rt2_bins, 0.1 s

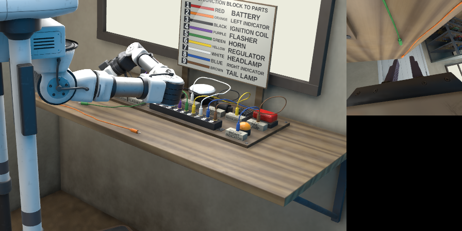R 533 453 80, -61 48 -63, -62 -79 0, 29. Base. Camera -218 -1372 727, 49 80 -36, 86 -51 5

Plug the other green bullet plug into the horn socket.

0 125 130 121 131 133 126 188 128 128 128
